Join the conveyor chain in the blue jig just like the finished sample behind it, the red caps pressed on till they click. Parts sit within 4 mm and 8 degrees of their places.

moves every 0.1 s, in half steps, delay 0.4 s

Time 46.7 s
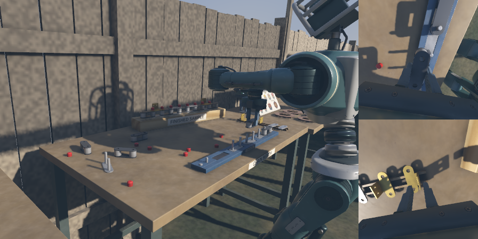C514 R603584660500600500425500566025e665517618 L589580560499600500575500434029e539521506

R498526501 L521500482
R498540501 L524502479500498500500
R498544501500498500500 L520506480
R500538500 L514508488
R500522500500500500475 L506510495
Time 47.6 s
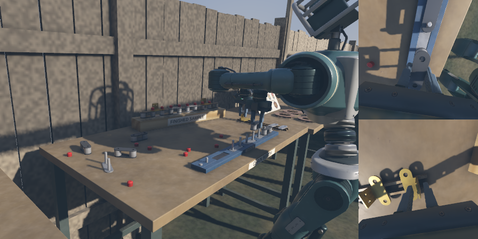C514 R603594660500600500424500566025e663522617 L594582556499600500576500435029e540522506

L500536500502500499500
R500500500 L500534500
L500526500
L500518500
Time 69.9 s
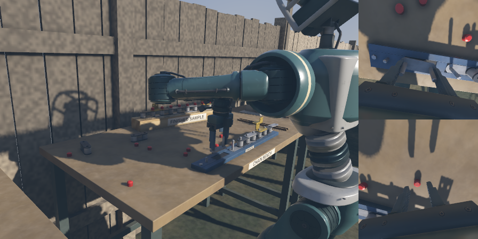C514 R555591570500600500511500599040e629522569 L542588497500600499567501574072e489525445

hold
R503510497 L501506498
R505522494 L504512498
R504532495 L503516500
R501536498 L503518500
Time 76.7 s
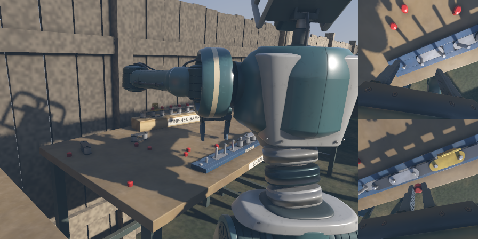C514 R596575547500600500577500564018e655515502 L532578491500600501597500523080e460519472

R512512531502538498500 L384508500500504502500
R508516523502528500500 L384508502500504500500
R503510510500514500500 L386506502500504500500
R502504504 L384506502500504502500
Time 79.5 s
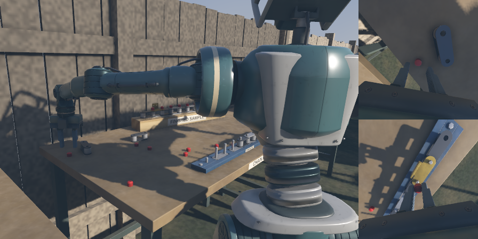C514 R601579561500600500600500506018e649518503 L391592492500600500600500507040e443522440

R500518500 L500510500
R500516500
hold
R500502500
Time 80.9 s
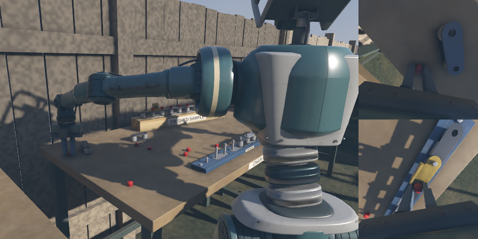C514 R600586561499600501600501506027e649521503 L391600492500600500600500506018e444525443

R500498500 L504486500
R500496500 L510460503
R500492500 L530442508
R500486500 L561442516
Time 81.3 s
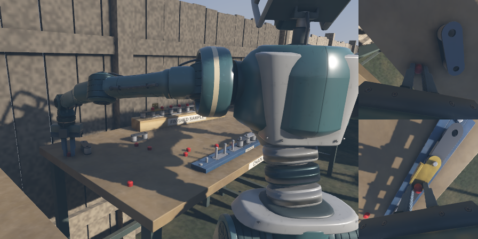C514 R600586561499600501600501506025e649521503 L391600492500600500600500506018e444525443

R500484500 L587450520
R500484500498500498500 L605464523500500500500
R500488500498500498475 L615478526
L618488528
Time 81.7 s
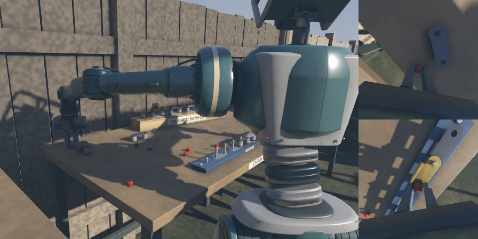C514 R600585561499600501600501506025e649521503 L395591493500600500600500507018e442521438

L622494528
L622498528
R500502500 L618498528
R500506500e502500500 L620496528e506498534
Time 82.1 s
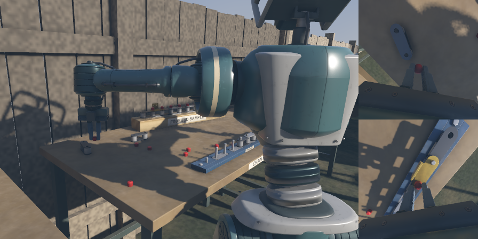C514 R600582561500600500600500506009e648519503 L422584499499600500600501507018e440517428

R500512500 L620496528e505494542
R500516500 L618496528
R502524500 L618498526
R502530500 L618498528
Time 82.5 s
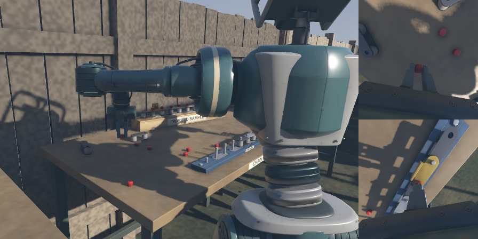C514 R600582561500600500600500506000e648519503 L445583505500600500600500507018e440518430

R502536500 L618496530
L620498530
R502528500 L620498532
R502508500 L618498532e547498581
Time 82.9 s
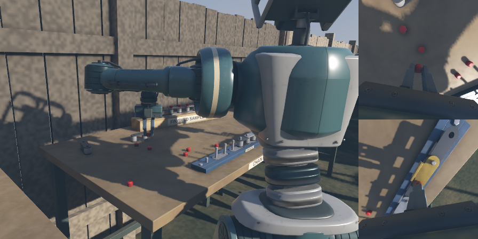C514 R600583561500600501600500506000e648520503 L471582511500600500600500507018e443517441

R506490494 L618498532
R515476485500498500500 L616496530
R528466470500496500540 L620494526
R548468449500492500500 L618494526
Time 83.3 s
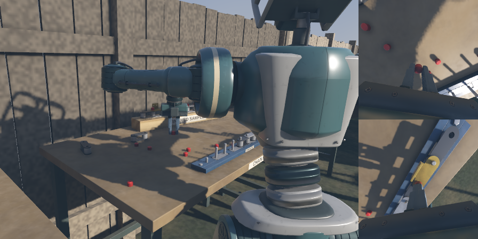C514 R600583561500600500600500506000e648520503 L501582518499600500600501506018e453518463

R563474436500490500500 L616496528
R571476429498490502500 L618496528
R573478423498490502500 L618496526
R573478423498488500500 L616496526
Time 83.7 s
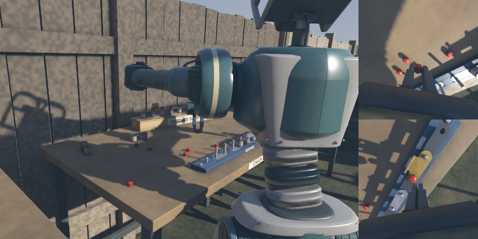C514 R607577554500600500600500510012e659517500 L527581525499600500600501507018e468519480

R573480425498488500500 L616496528500502498500
R571482427498490500500e573490433 L616496528
R563484434498492500500e561490436 L605498523
R550486445498492500500e546494445 L585498520
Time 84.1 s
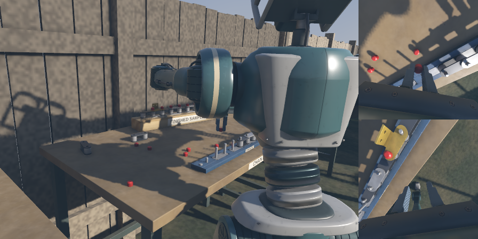C514 R623572538500600501598500518040e680514489 L553580531499600500600501507018e490520492

R535492464498494500500 L557500514
R515494483 L526498508
L506500502
R500500500
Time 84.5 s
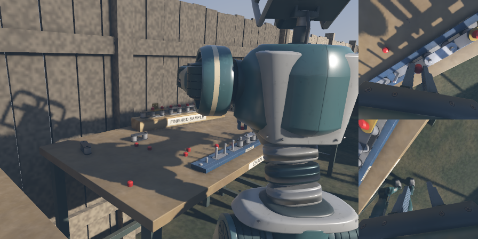C514 R635569525500600501597500524040e691512477 L574579536500600499600500506018e509519497

hold
hold
L498500500
hold
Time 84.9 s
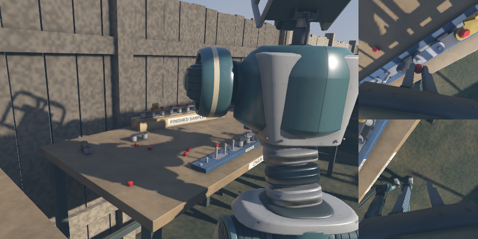C514 R638568522500600500597500526040e695512472 L579579538500600500600500506018e517520497

L498500500
hold
hold
L500508504
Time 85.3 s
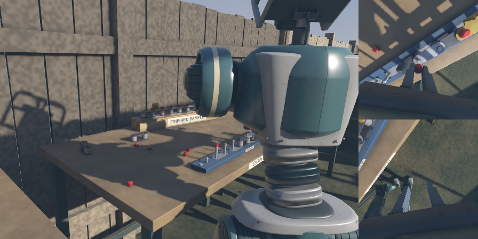C514 R639568522500600500597500525040e695512472 L579579538500600500600500506018e517520497

L500516506502500502500
L500520506
L500520504
L500518502
L500518500
L500518500
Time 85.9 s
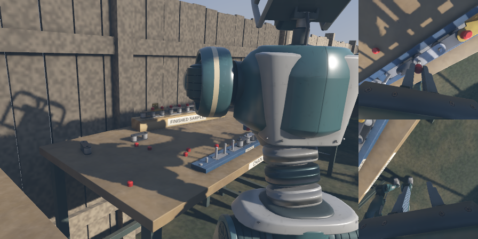C514 R639568522500600500597500525040e695512472 L579580538499600500600501506018e517521497

L500516500
L500510500
L500504500
hold
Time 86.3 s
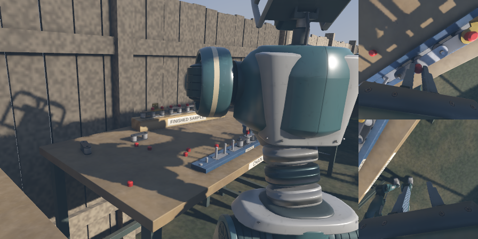C514 R639568522500600500597500525040e695512472 L579585539499600501600501506018e518523497

hold
L500500500
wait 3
L500500500500500500510
L500500500500500500507
hold
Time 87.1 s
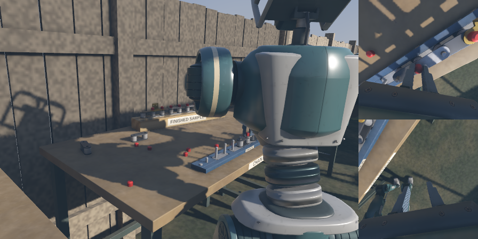C514 R639568522500600500597500525040e695512472 L579586539499600501600501506018e518524497

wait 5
L500496500
L500488500
L498484500
L498484500498500498500
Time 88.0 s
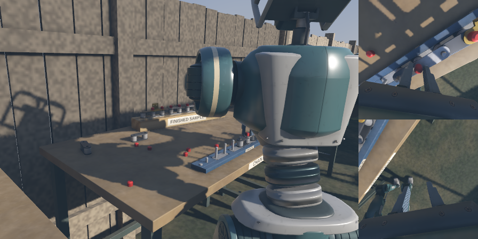C514 R639568522500600500597500525040e695512472 L579586539499600501600501506025e518524497

L500488500498500498475
L500494500
hold
hold
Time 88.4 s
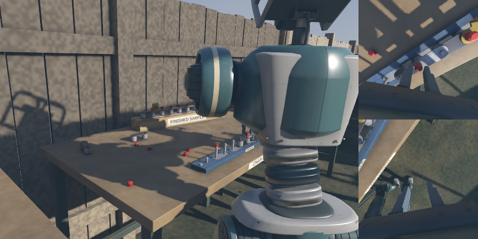C514 R639568522500600500597500525040e695512472 L579584539500600500600500506025e517522497

hold
hold
hold
hold
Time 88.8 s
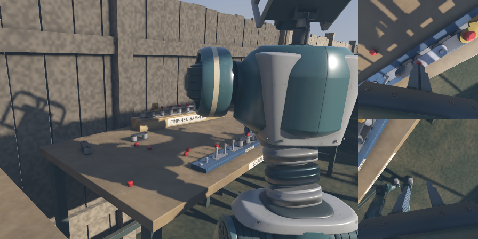C514 R639568522500600500597500525040e695512472 L579583539500600500600500506000e517522497

L500502500
L500506500
L500512500
L500516500
L500526500
R500502502 L500532500
L500536500
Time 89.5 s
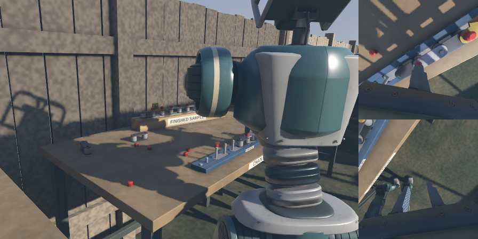C514 R639568522500600500597500525040e695512472 L579583539500600500600500506000e517522497

hold
L500528500
L500510500
L492494497
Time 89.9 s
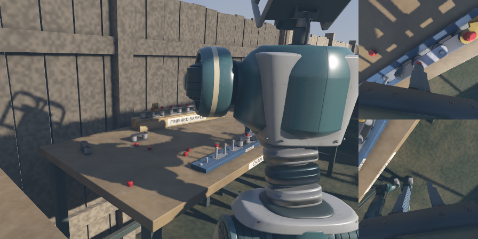C514 R639568522500600500597500525040e695512472 L579583539500600501600500506000e517522497

L472482494498498500500
R490496499 L445476490500494500540
R470492502 L415484486500492500540
R443496506500498500500 L393494483500492500540
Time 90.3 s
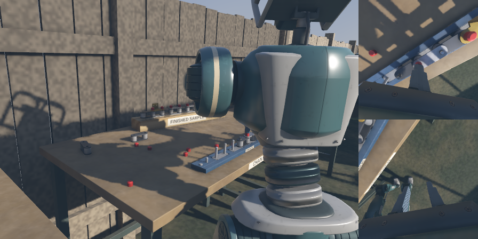C514 R639568522500600500597500525040e695513472 L579583539500600500600500506000e518522497

R417504510 L385500482500490500540
R399514513500498500500 L383502480500490500533
R393520513 L383504480500490500500
R389522512502498500500e419500565 L383506480498490500500
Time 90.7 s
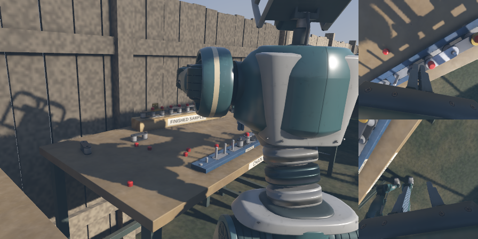C514 R636567522500600500597500525040e694512474 L568580537500600500600500509008e505520496

R389522512502498500500 L385504480498490500500
R389524512500496500500 L383504480500490502500
R389526514 L383504480500490502500
R393524515502498500500 L387506480498490500500
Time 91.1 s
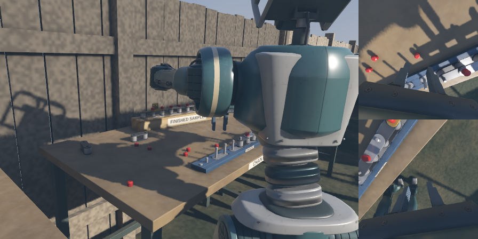C514 R612570525500600500596500527040e676513491 L539580532500600501598500518049e476520486

R391524513502498500500 L385504480500490500500
R391526513 L385504480500490502500e448492434
R389526512502498500500 L383506480500490502500e454488435
R393528513 L385504482500490500500
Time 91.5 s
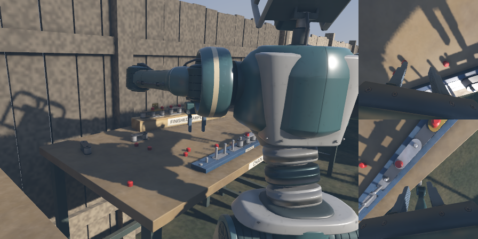C514 R590575527500600499596500529040e660515500 L516581528500600500597500524050e463520475

R397534513502496502500 L383504480500490500500
R409538512 L383504480498490502500
R435540508 L383506480498490502500
R463534508 L385504482500490500500
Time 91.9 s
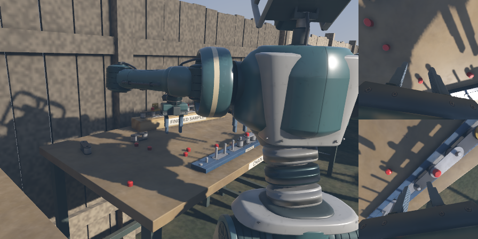C514 R566580530501600500595500530040e636519505 L491582523500600500595500532050e451518460

R486518505 L385504482500490500500
L383504480500490502500
L385506480500490502500
L385506482500490500500
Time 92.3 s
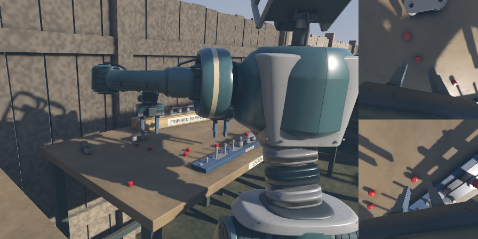C514 R546588532500600500595500532040e615524503 L465583518500600500592500539050e445518447

L383506482500490500500e498494498
L385506480500490502500
L387508480500490502500
L401514481500492502500
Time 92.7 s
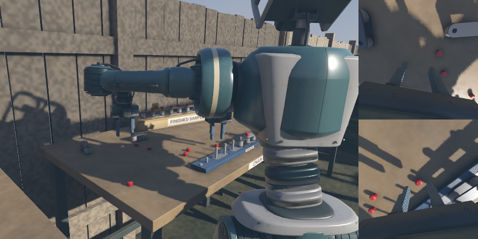C514 R544591532500600500595500532040e613525502 L439584513500600500589500546050e442519440

L423516489500494500500
L446516492500494500500
L476510498
hold
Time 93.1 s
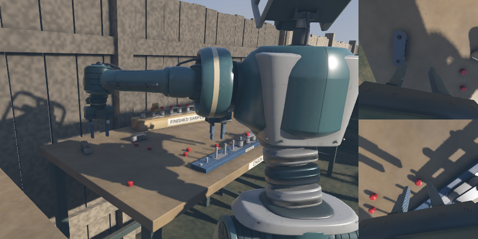C514 R545591532500600500595500532040e613525502 L414586508500600500585500553050e443518441

hold
hold
hold
R500512498
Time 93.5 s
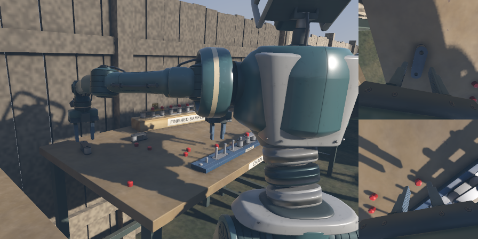C514 R545591532500600500595500532040e613525502 L401588506501600500583500556050e445521447

R500524496
R500532498
R502536500
R500532500
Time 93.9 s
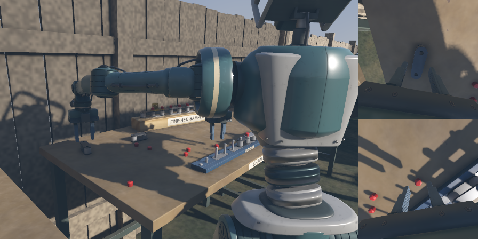C514 R545591532500600500595500532040e613525502 L402588507500600500583500556050e445521447

R500520500
R500508500
hold
R500500500500500500460
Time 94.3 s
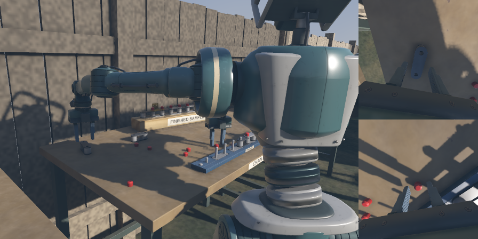C514 R545599532500600500595500531040e612529501 L402588507500600500583500556050e445521447

hold
hold
hold
hold
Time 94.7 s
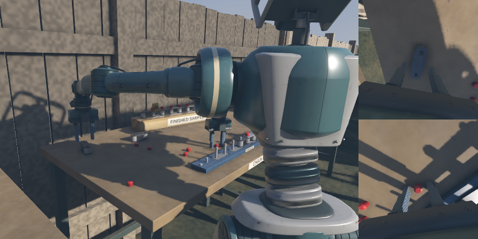C514 R545600532500600500595500531039e612530501 L402588507500600500583500556050e445521447

hold
hold
hold
R502478500
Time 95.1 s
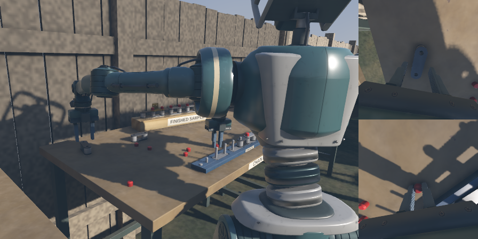C514 R545600532500600500595500531018e612530501 L402588507500600500583500556050e445521447

R508452503500504500500
R529434512500514500500
R555430522500526500500
R576442529498538500500
R590458534498546500500
R598474535500548498500
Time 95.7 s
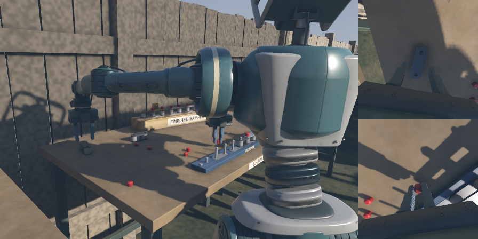C514 R546593532500600500596500529018e614527502 L401588506500600500583500556050e445521447

R602482537500550498500
R600486537500548500500
R594486536500546500500
R576490529500538500500
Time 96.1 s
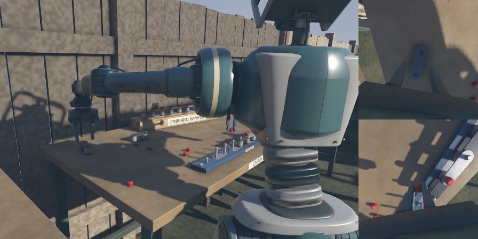C514 R564581539500600500600500499018e628520505 L402588507500600500583500556050e445521447

R555492520500528500500
R529496510500514498500
R508500503500504498500
hold
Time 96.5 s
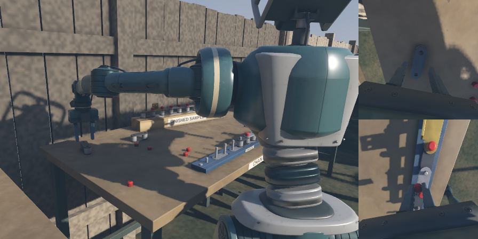C514 R585578547500600500593500464018e645518504 L402588507500600500583500556050e445521447

R500500500
R500502500 L500502500
R500508500 L500512500
R500516500 L500524500500498500500
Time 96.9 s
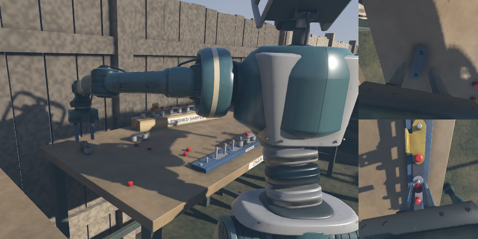C514 R590577549500600500589500455018e650517503 L402588507500600500583500556050e445521447

R500522500 L500536500
R498524500 L502542500
R498522500 L500534500
R500520500 L500522500500500500460
R500518500 L500510500500500500460
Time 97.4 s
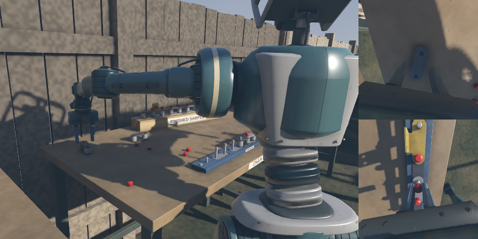C514 R590579549500600500589500455018e649518503 L401591506500600500582500557050e445522447

R500516500 L500502500500500500460
L500500500500500500465
R500502500
hold
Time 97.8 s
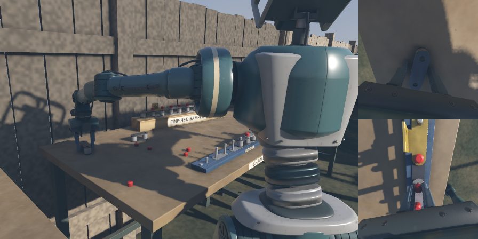C514 R590584549500600500589500455018e649521503 L401598507500600500582500557044e446525449

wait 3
R500502500498500500510
R500502500498500500507
hold
hold
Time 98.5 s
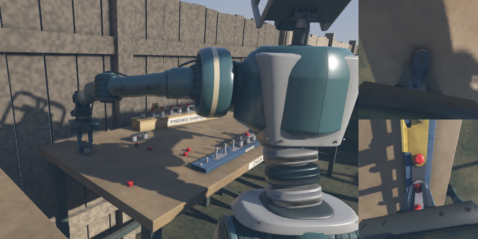C514 R590586549500600500589500455018e649522503 L402598507500600500582500557030e446525450

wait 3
R500496500
R500492500 L504486500
R500486500 L510458501500502500500
R500484500 L532438502502508500500
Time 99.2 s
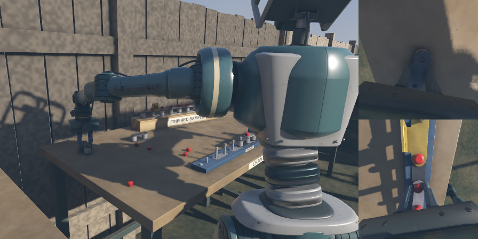C514 R590586549500600499589499455025e648522503 L401598507500600500582500557030e446525450

R502484500 L566434503502518500500
R502488500502500500475 L594444504500524500500
L612462506500530500500
L624478506500532500500
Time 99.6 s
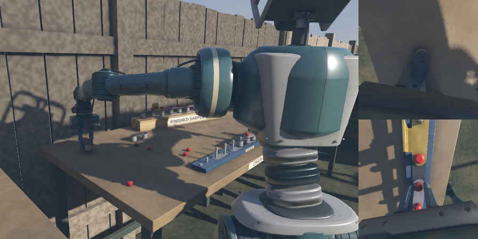C514 R590584549500600499590499455025e649521503 L403593507500600500583500556030e445523447

L628488505500532500500
R500502500 L628492505500534498500
R500506500 L628494505498534498500e501494512
R500512500 L628496505498534498500
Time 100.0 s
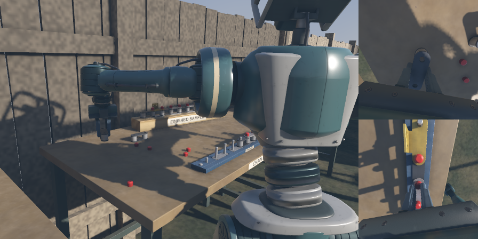C514 R590582549500600500590500455008e649520503 L425583508499600500592501538030e441518436

R500518500 L630496507500534498500
R500524498 L630496507500534498500
R500532498498500500500 L628496507500532500500
R502536498 L628496507500532500500
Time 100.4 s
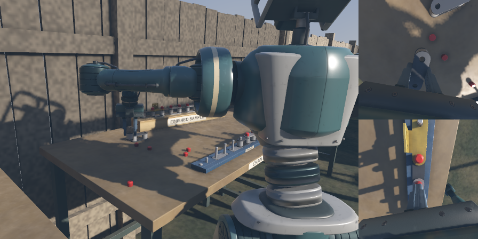C514 R590583549500600501590500455000e649520503 L456582509499600500599501511030e442517437

R500536498 L628496509498534498500e529500572
R500528500 L628498509498534498500e537496579
R500510500e502498498 L626496509500532500500
R506490496e508488499 L626496509500532498500
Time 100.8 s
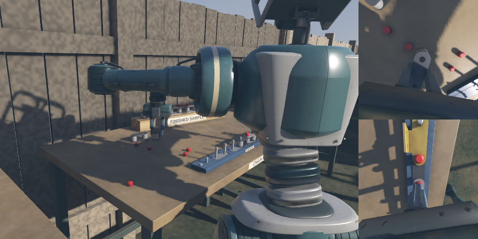C514 R590583549500600501589500455000e649520503 L481581510499600501599501489030e444518444

R519472487e526482494 L624494506500534498500
R540458471500500502540e555476486 L624494504500532500500e569512579
R567456453 L626494505500532500500e579512578
R588462442 L614496504500530498500
